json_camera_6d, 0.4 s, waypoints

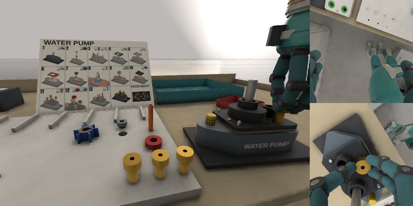R 243 -1 250, 1 95 31, -35 29 -89, 16, tips 0 -16 144, 12 16 146, -12 17 146. L -355 -194 -83, 0 95 31, 88 -15 46, 126, tips 0 75 145, 12 -74 147, -12 -74 147. Base. Head -29 18. Camera 188, 0 -95 -31
{"right": {"position": [0.243, -0.001, 0.250], "rotation": [0.935, 0.103, -0.339, -0.354, 0.289, -0.889], "gripper": 0.016, "thumb": [0.000, -0.016, 0.144], "index": [0.012, 0.016, 0.146], "middle": [-0.012, 0.017, 0.146]}, "left": {"position": [-0.355, -0.194, -0.083], "rotation": [-0.480, -0.275, 0.833, 0.877, -0.151, 0.456], "gripper": 0.126, "thumb": [0.000, 0.075, 0.145], "index": [0.012, -0.074, 0.147], "middle": [-0.012, -0.074, 0.147]}, "base": [0.000, 0.000, 0.000], "head": [-0.499, 0.319]}

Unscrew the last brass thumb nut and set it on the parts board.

{"right": {"position": [0.242, -0.001, 0.250], "rotation": [0.892, -0.143, 0.429, 0.452, 0.270, -0.850], "gripper": 0.000, "thumb": [0.000, -0.001, 0.138], "index": [0.012, 0.005, 0.142], "middle": [-0.012, 0.006, 0.142]}, "left": {"position": [-0.355, -0.193, -0.083], "rotation": [-0.480, -0.275, 0.833, 0.877, -0.151, 0.456], "gripper": 0.126, "thumb": [0.000, 0.075, 0.145], "index": [0.012, -0.074, 0.147], "middle": [-0.012, -0.074, 0.147]}, "base": [0.000, 0.000, 0.000], "head": [-0.496, 0.317]}
